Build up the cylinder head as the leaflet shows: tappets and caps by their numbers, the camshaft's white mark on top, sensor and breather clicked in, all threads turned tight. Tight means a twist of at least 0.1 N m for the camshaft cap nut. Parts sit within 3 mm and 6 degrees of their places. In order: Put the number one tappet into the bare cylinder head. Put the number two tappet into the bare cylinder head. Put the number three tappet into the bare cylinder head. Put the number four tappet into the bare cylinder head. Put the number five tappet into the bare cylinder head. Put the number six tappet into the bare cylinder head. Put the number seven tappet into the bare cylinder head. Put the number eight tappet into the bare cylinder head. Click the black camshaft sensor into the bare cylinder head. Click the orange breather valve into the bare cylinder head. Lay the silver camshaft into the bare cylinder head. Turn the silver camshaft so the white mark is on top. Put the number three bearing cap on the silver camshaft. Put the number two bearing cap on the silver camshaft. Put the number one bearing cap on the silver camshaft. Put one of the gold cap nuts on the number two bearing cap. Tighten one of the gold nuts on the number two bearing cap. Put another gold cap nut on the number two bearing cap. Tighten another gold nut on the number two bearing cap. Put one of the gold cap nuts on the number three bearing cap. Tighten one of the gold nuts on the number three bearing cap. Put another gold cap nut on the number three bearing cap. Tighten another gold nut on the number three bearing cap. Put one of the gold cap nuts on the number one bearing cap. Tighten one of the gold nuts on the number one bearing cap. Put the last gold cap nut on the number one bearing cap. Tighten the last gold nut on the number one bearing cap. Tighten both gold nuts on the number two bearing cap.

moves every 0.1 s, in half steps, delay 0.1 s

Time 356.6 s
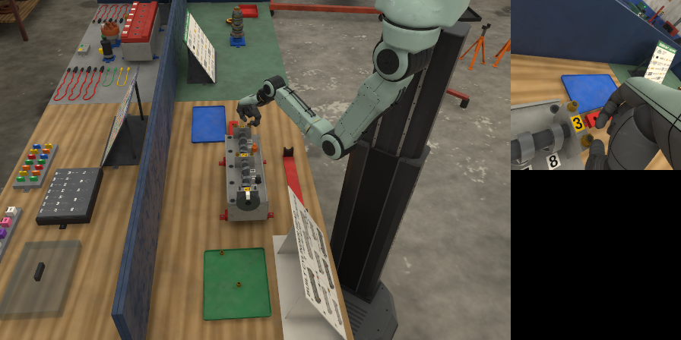C542 R493765618500600500432500574007t514537628i524575630m508553589r487548580e572723534

R529502476t515498501
R541498517t507500500
R527502532t501500500i500498499
R505504526498500501500i500496498
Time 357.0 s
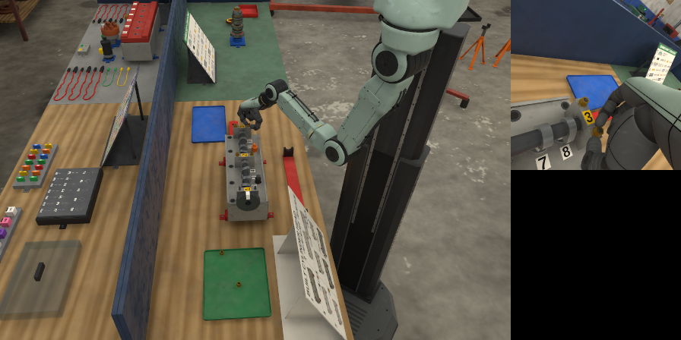C542 R496764614500600501432499573008t524538629i524578632m508553589r487548580e575725530

R488500509500488500500
R481500488500472500500
R484500485500466500500
R493500494500468500500
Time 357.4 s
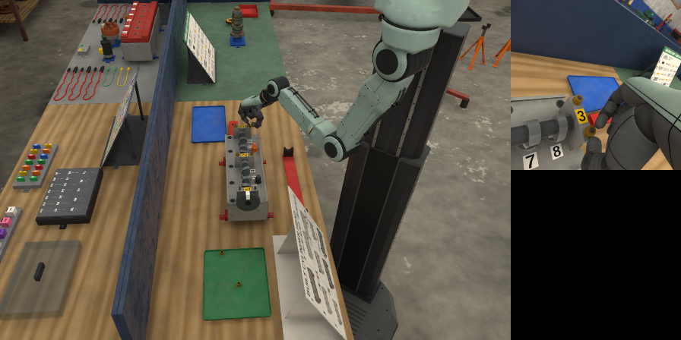C542 R495765616500600500425500566007t523538629i524575630m508553589r487548580e574724533

R500500500500480500500
hold
R501498502
hold
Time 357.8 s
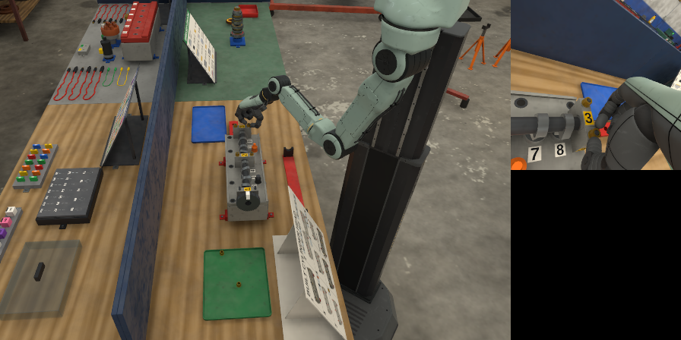C542 R495765616500600500415500553007t523538629i524575630m508553589r487548580e574723535

hold
hold
R501500502500516500500
R502500499500532500500
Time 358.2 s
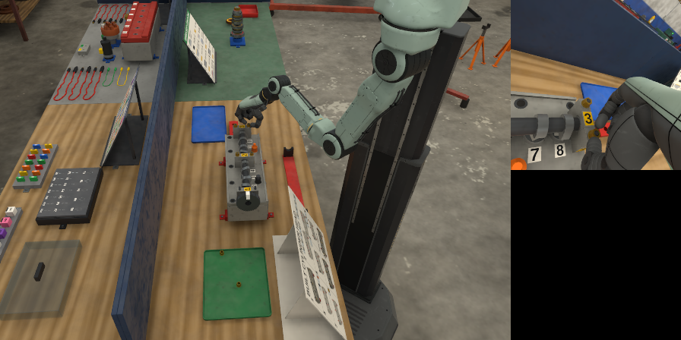C542 R494765615500600500416500554007t523538629i524575630m508553589r487548580e573723536

R501500497500538500500
R500502496500538500500
R501500497500538500500
R500500500500536500500
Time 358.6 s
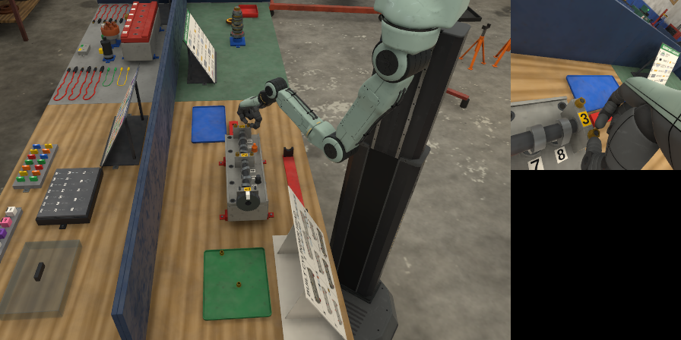C542 R495765615500600500433500574007t523538629i524575630m508553589r487548580e574724532

R501500502502522499500
hold
hold
hold
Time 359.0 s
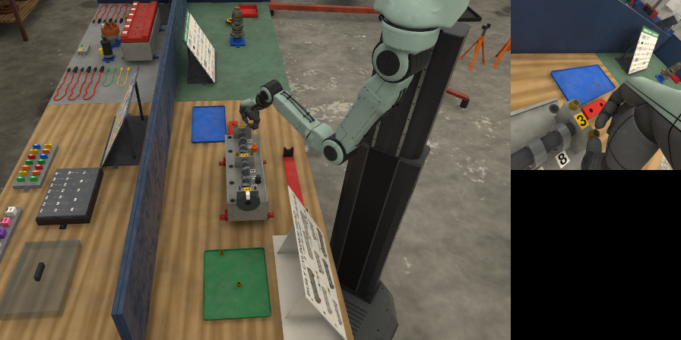C542 R495765615500600500447499585007t523538629i524575630m508553589r487548580e573724530

R499500498500498500500t499502500i500497501
Rt500503500i501495501
Ri501495500
Rt500504500i501494500
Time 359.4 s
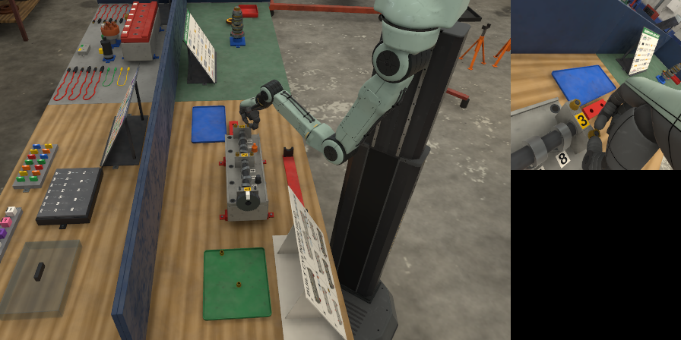C542 R495765615500600501446499584004t522539629i524571631m508553589r487548580e573724530

Rt500498500i500494500
Rt500504497i500495497r500500499
Rt502514492i503487491m500500497r500501497
R502502499500504500500t503524486i505480485m500500496r500500496
R502498499500518500500t503524486i505478485
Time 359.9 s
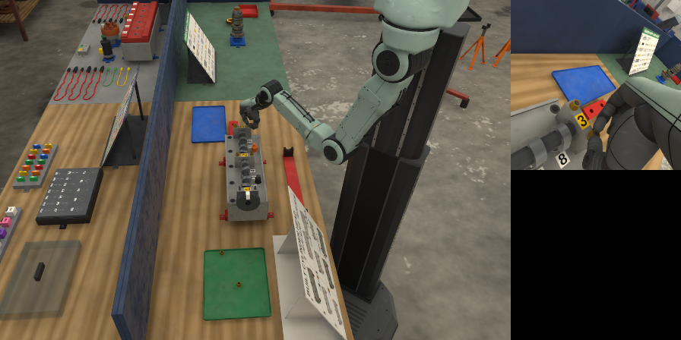C542 R495765615500600500446500584000t522541628i525568630m508553589r487548579e573724530

R501498497500530500500t503526486i504477484m500500496r500500497
R502498499500536500500i505476484m500500496r500500497
R504500499500538500500t505525485r500500497
R504500499500538500500i505476483m500500496r500501497
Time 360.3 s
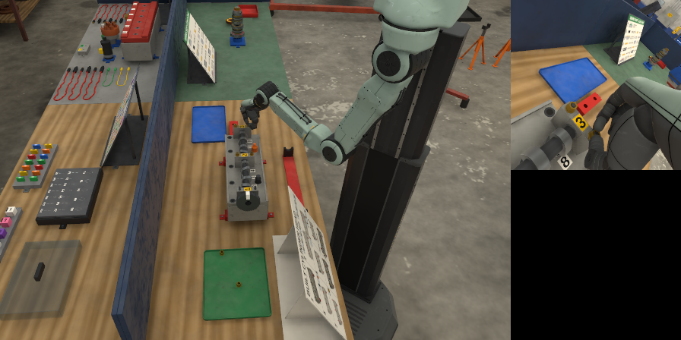C542 R495765615500600501463499593000t520542628i525568631m508553583r487549574e571724530

R504500499499536498500m500500496r500501497
R502500499497522499500
R502500499500508500500m500500497r500501497
R502500499500502500500
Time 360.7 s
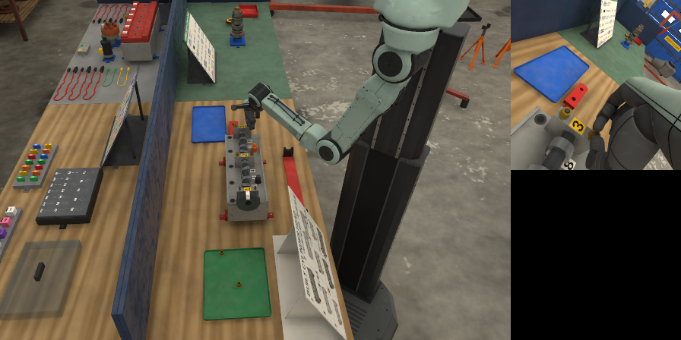C542 R495765615500600500486500599000t519542629i525568631m508553579r487549571e568723530

Rt508525484m500501498r500501498
R502502499500504500500r500501498
R502500499500516500500
R502500499500528500500
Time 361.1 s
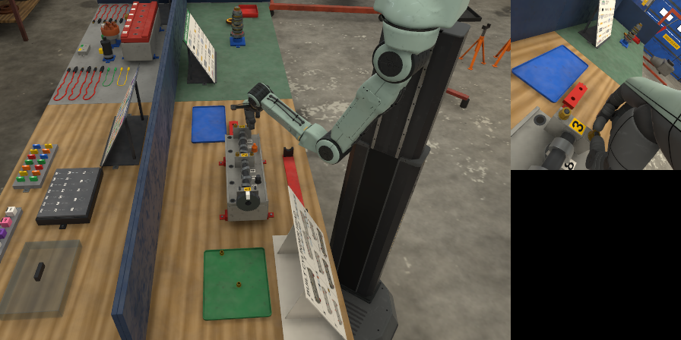C542 R495765615500600501487499599000t519542629i525568631m508554576r487551568e568723530

R502502499500522500500
R500502500500510500500
hold
R500502500
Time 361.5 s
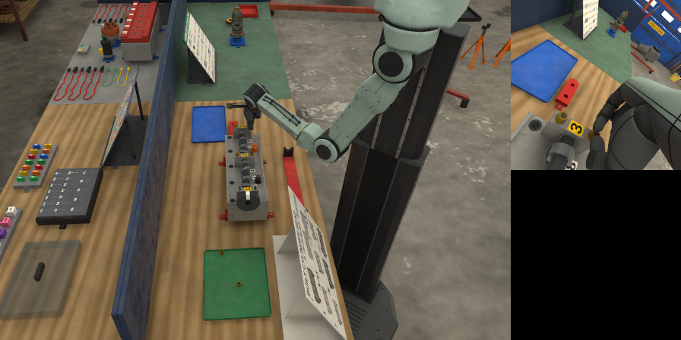C542 R495765615500600501501499600000t519542629i525568631m508554576r487551567e565722531

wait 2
Rt505514493i502487492
Rt501500500i500499500
Rt500499500i501500500
Rt500499500i500501500
Rt500499500i500501500
Rt501499500i500502500
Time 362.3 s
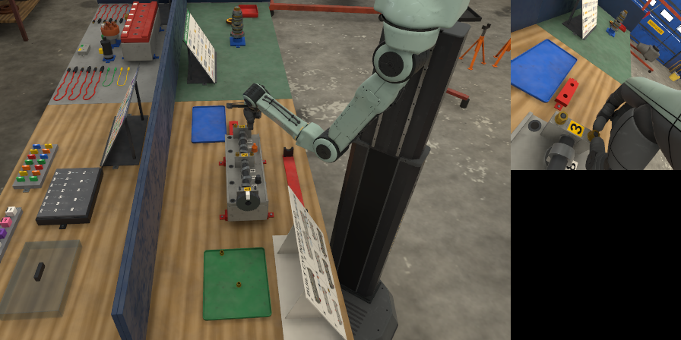C542 R495765615500600501502499600002t518540629i525569631m508554576r487551567e565722531

Rt501495500i500506500m500500501r500500501
Rt503493500i499508499m500499506r500498506
Rt503495500i499506499m500500507r500497508
Rt502500500i499502499m500500507r500497508
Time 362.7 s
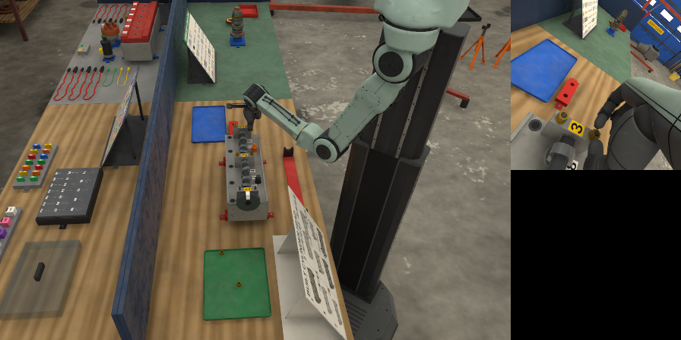C542 R495765615500600501502499600011t520535629i524576631m508553579r487550570e565722531

Rt501503500i500499500m499500507r500499506
Rm499499506r500500504
Ri500499500r500501503
Rm500500502
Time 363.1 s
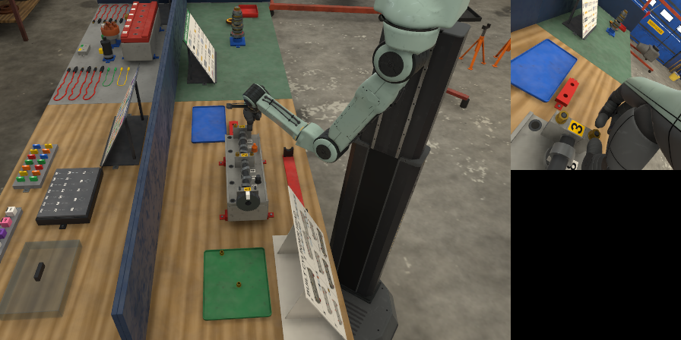C542 R495765615500600501502499600009t522537629i524576631m508553588r487548578e565722531

hold
R500500500500508500500
R499500498500520500500m500500501
R499498498500530500500
R500498500500534500500
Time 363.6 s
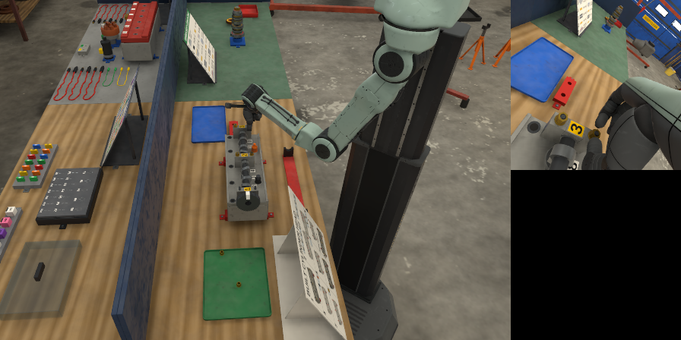C542 R495765615500600501509499600008t522537629i524576631m508553589r487549579e564722531

R499500498499534498500
R499500498499534498500
R502500499500526500500
R500498500500512500500
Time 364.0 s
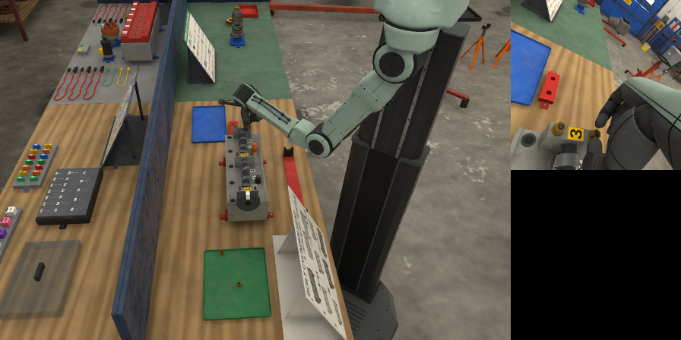C542 R495765614500600501535500594008t522537629i524576631m508552590r487549579e558719534

hold
hold
hold
Rt500502500i500496500
Rt500504500i500495500
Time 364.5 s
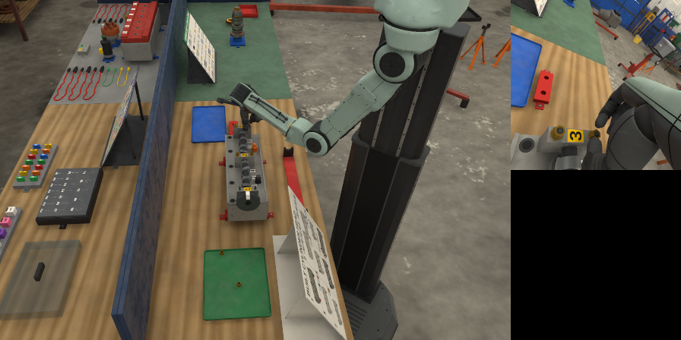C542 R495765614500600501540500592008t522537629i524576631m508552590r487549579e557718534

hold
Rt501498500i501495500
Ri501495500
Ri501495500
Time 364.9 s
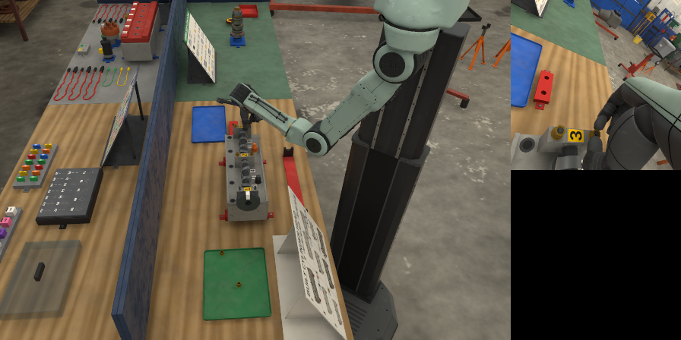C542 R495765614500600501539499592004t522539629i524570631m508552590r487549579e557718534

Rt500504498i500496498
R499502498500504500500t501515493i502488492m500500497r500500497
R501500497500516500500t502523488i504481486m500500496
R503498497500530500500r500500496
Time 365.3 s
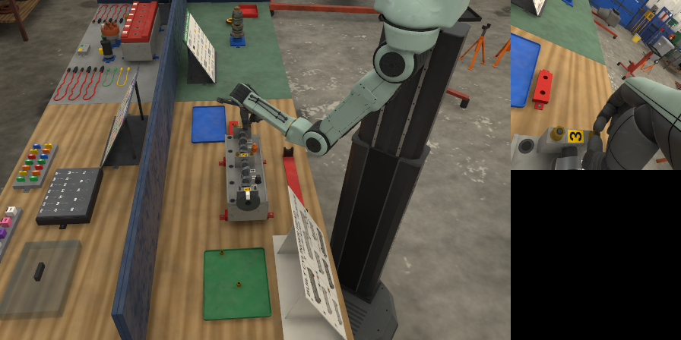C542 R495765614500600500542500591001t523540628i525567630m508552588r487549578e556718535

R503498497500536500500t503523488i505479486m500500496r500500497
R504500494500536500500t504523487i505479485m500500496r500500497
R505500492499536498500t505525486i505476484r500500497
R505500492499534498500m500500496r500501497
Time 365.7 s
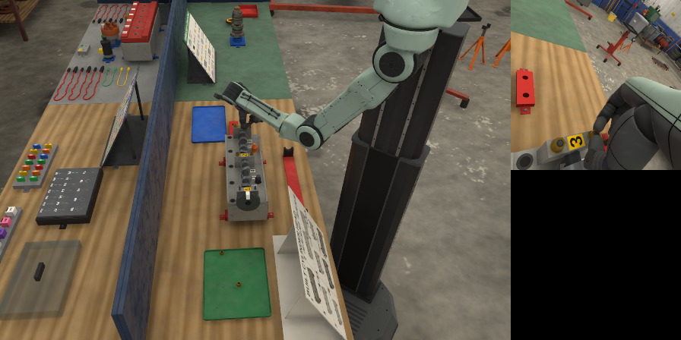C542 R495765614500600501564500577000t522541628i525568630m508553583r487549574e551714538

R504500494500522500500
Rt504526485m500500496r500501497
hold
R504502494t505526484m500500497r500501497
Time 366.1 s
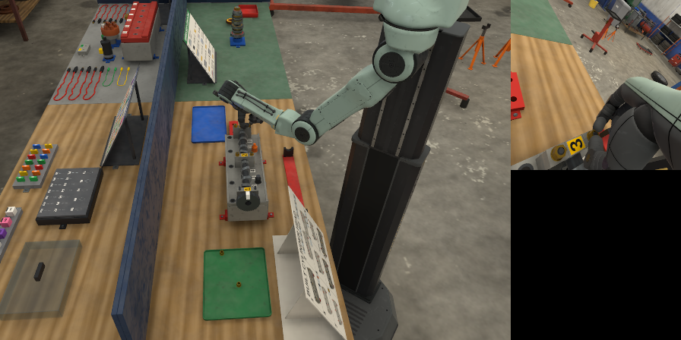C542 R495765614500600501574499568000t521541629i525567631m508553579r487550571e547711540

R504502494498502501500
R503502492498510501500m500501498r500501498
R505502490499518498500
R505502490499514498500
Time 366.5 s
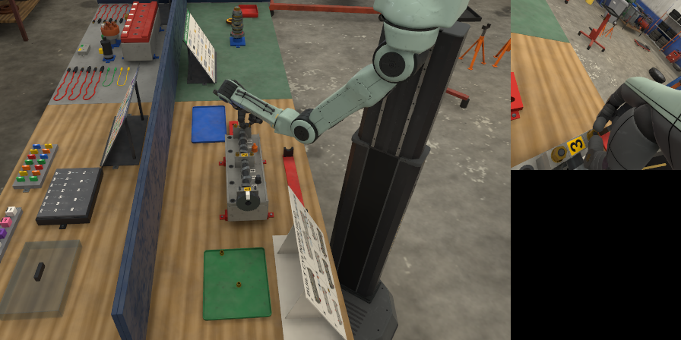C542 R495765614500600501577500564000t521541629i525568631m508553576r487551568e546711541

hold
R504502494498502501500
hold
hold
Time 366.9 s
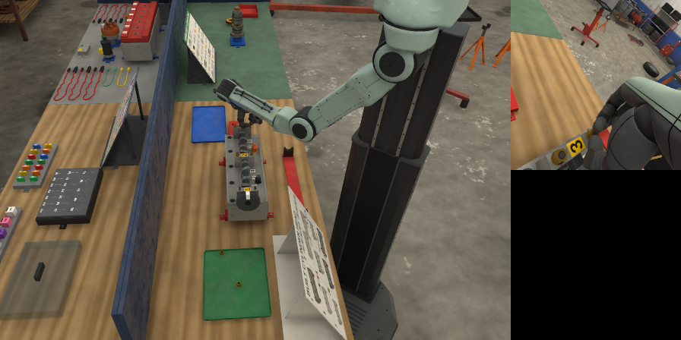C542 R495765613500600500580500560000t522541629i525567631m508554576r487551568e544709542

R501502497t502514493i502487493
R498502501t499500500i500499500
R498504501500502500500t500499500i500501500
hold
Rt501499500i500501500
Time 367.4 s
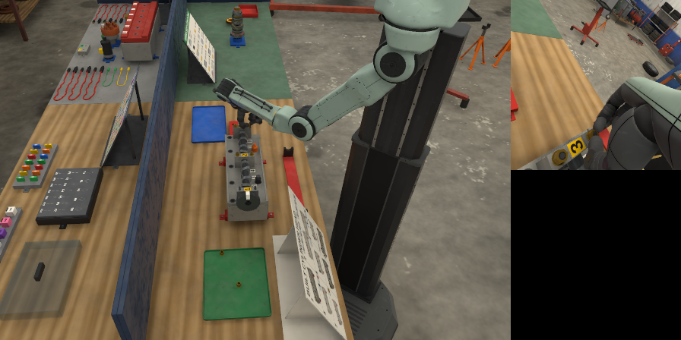C542 R495765614500600500580500560002t521540629i524568631m508554576r487551568e544708543

R498502501500496500500t501498500i500501500
Rt501495500i500505500m500500501r500500501
R500500500502500499500t501494500i499508499m500499506r500498506
Rt501496500m500500507r500497508
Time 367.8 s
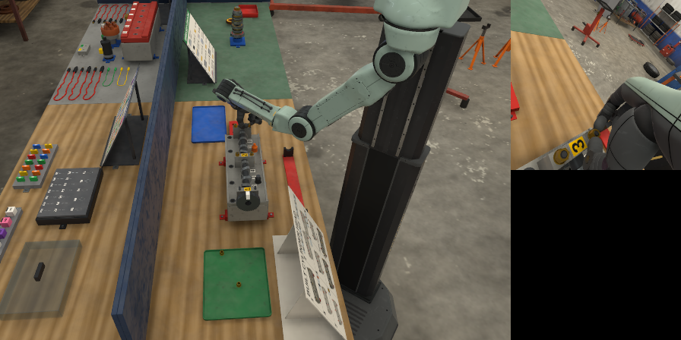C542 R495765614500600500579500561005t522538629i524571631m508554576r487551568e544709542

R500500500500502500500t500501500i499503500m500500507r500497508
Ri500499500m500500507r500499506
Rm500499506r500500504
R502496499r500501503
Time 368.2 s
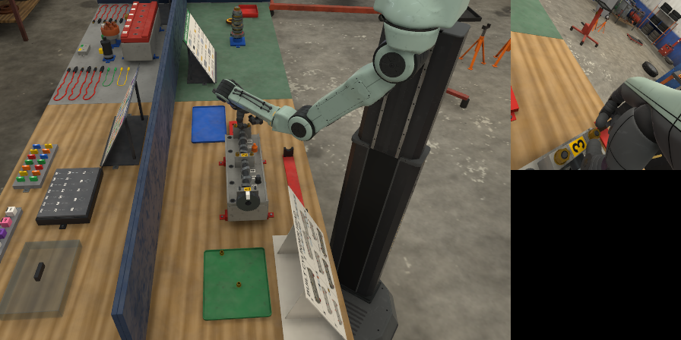C542 R495765614500600500580500560010t522536629i523577631m508553585r487548577e544708542

R502476499m500500502
R498458494501498502500m500500501
R481456462503490507500m500500501
R468464427506482511500
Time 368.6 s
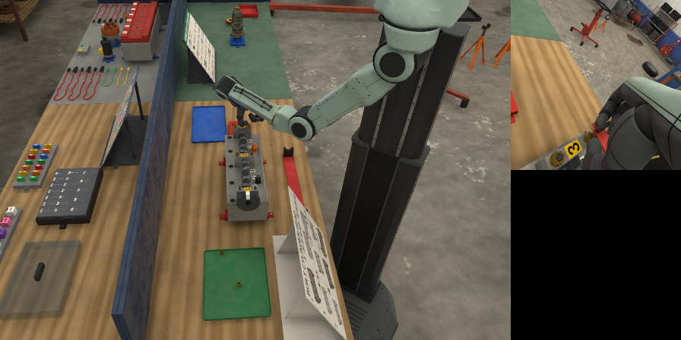C542 R495760613500600500580500560008t522537629i524576631m508552589r487549580e544709542

R462472401506474511500
R464480388504468509500
R471488385502462506500
R476492385499458503500
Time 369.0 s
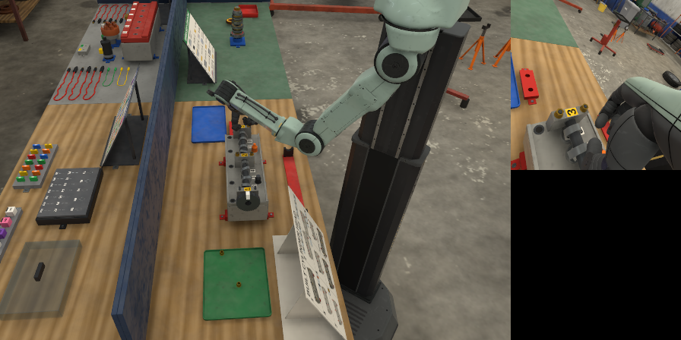C542 R487754594491600504567503574008t522537629i524576631m508552589r487549580e550716529

R482496385498456501500
R485498382497454497500
R487502381498454494500
R487504381498456494500
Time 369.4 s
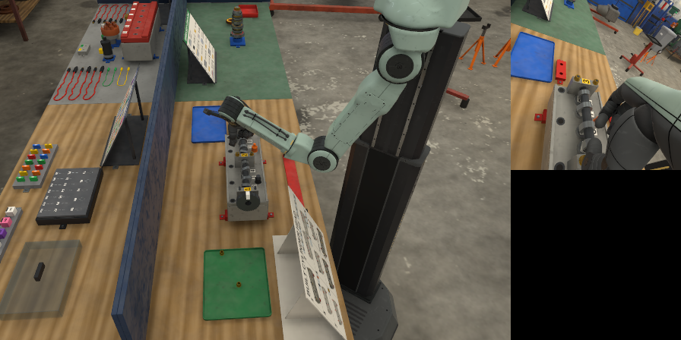C542 R483752568491600501539503592008t522537629i524576631m508552589r487549580e559723517

R485510382498462494500
R481514383498470494500
R479520384498476494500
R476524385498480494500
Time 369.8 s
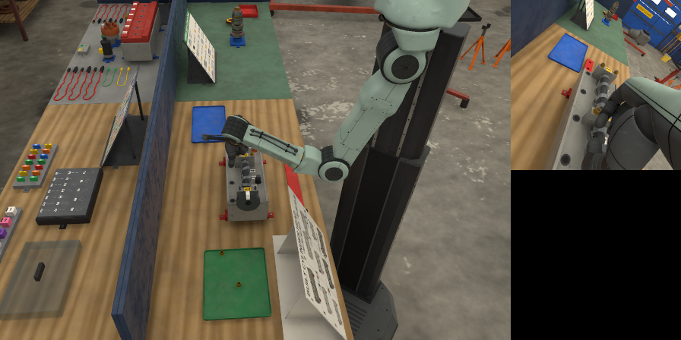C542 R480754543495600499512502599008t522537629i524576631m508552589r487549580e565725508

R474528386498486494500
R470530387497492497500
R470534387497496497500
R471538389497500497500
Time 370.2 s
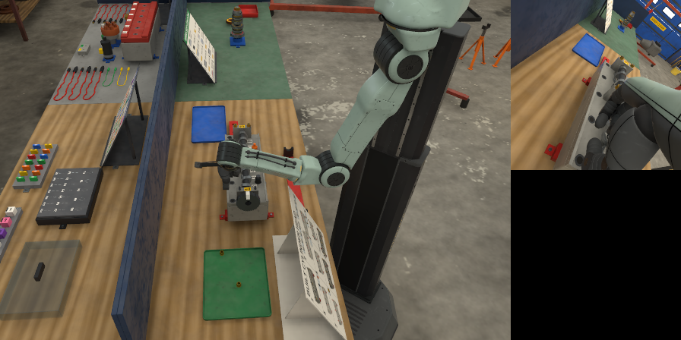C542 R475760518499600498501502600008t522537629i524576631m508552589r487549580e562724501

R480544390496500495500
R491548392498498494500
R503552394498498494500
R515556398498496494500
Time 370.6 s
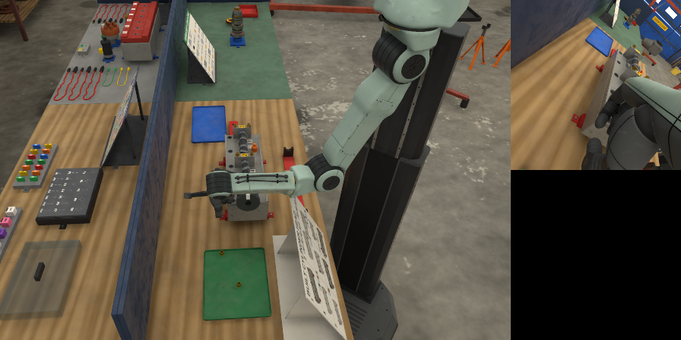C542 R471769494503600498501502600008t522537629i524576631m508552589r487549580e554720493

R527560402499494492500
R535562406499492492500
R543564411501492491500
R549564415501490491500
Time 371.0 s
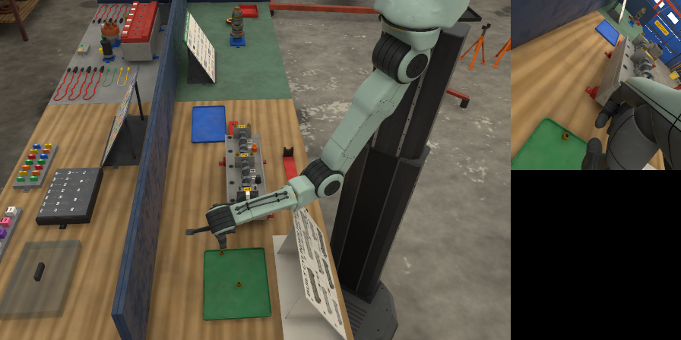C542 R476782472508600499497502600008t522537629i524576631m508552589r487549580e552717483

R555564419501490491500
R556560427501490491500
R545546444502492493500
R531532463500494496500
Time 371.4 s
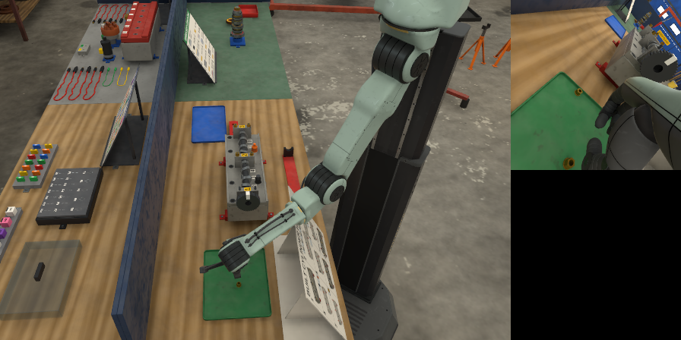C542 R489796454515599502490500599008t522537629i524576631m508552589r487549580e553714474

R517516483
R505504496
hold
hold
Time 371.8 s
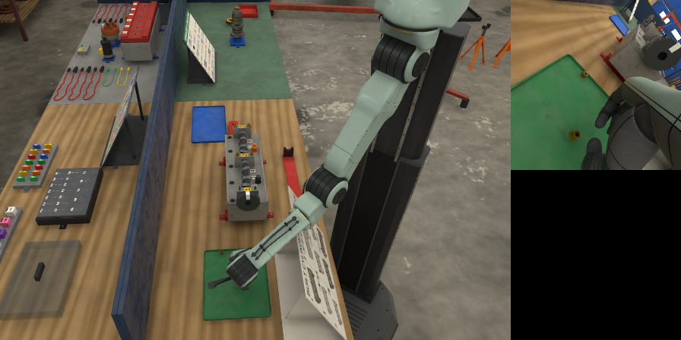C542 R493801449517599503487499599008t522537629i524576631m508552589r487549580e553713470

hold
R490516497500502500500
R481532496
R483534496500502500500
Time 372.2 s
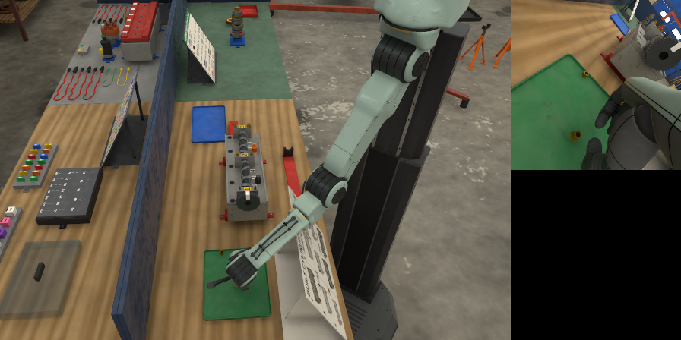C542 R492802449517599503488500599008t522537629i524576631m508552589r487549580e551712469

R490532497
R497526499
R500514500
hold
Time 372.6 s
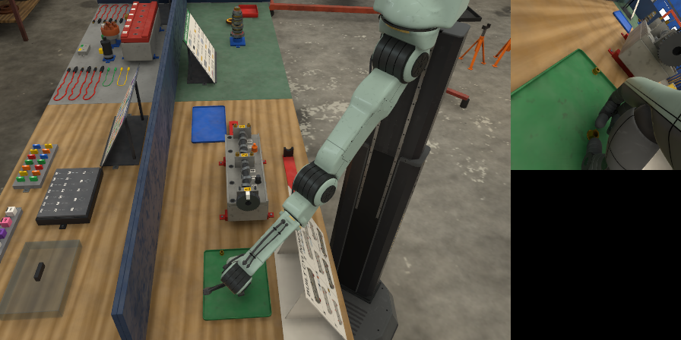C542 R490809449517598503489499599008t522537629i524576631m508552589r487549580e542703463

R500500500
hold
Rt500502500i500498500
Rt500504500i500495500
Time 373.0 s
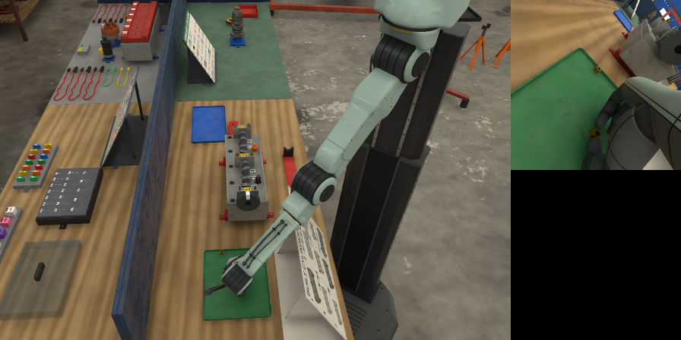C542 R490810449517599502488500599008t522537629i524576631m508552589r487549580e542702462

R500500500500498500500
Ri500495500
R500500500500500500500t500503500i500495500
Rt500498500i500499500
